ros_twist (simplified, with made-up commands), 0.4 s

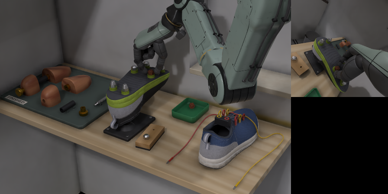R 566 -318 976, 4 -12 -99, 94 35 0, 9, tips 19 36 148, 21 75 150, 8 54 76, -13 52 67. Camera -183 850 1647, 48 -73 -49, -85 -53 -4

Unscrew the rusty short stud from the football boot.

twist: {linear: {x: 0.000, y: -0.004, z: 0.002}, angular: {x: 0.19, y: 0.01, z: -1.36}}
gripper: {position: 0.014}
thumb: {thumb_x: -0.002, thumb_y: -0.006, thumb_z: 0.004}
index: {index_x: -0.003, index_y: 0.003, index_z: 0.003}
middle: {middle_x: -0.002, middle_y: -0.004, middle_z: 0.029}
ring: {ring_x: 0.000, ring_y: -0.009, ring_z: 0.029}
